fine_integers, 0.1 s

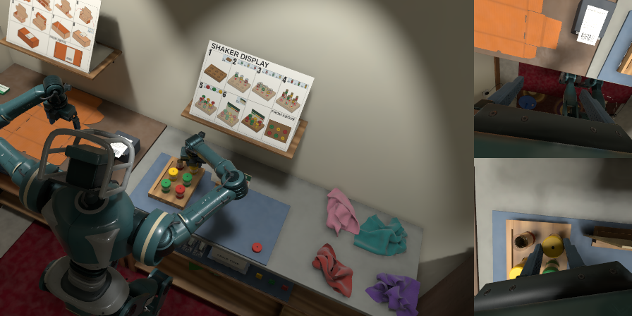R 544 -108 112, 25 9 -96, 32 -95 0, 41. L 332 361 302, 0 0 -100, 0 -100 0, 110. Base. Camera -507 -572 1566, 62 16 -77, 39 -91 12
54377,-10758,11186,-30273,-5037,-4033,4078,33161,36097,30216,31411,10,1,11000,0,0,0

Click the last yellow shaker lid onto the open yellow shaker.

54360,-10770,11210,-30275,-5045,-4021,3040,33163,36122,30220,31409,9,-3,11000,-20,-22,-1
